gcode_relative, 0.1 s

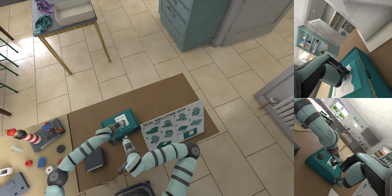R 450 -162 1012, 21 2 -98, 97 8 21, 26, tips 13 20 105, 18 59 105, 4 59 105. L 620 -154 865, 24 -15 -96, -44 87 -24, 0, tips 12 -41 98, 21 -44 106, 3 -38 103. Base. Camera 263 -248 1878, 44 -11 -89, -32 -95 -4

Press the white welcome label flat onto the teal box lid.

T1 G91 G1 X0.6 Y-0.1 Z-0.3 A0.0 B0.0 C0.0 S26.3
T2 G91 G1 X-1.3 Y-1.0 Z5.8
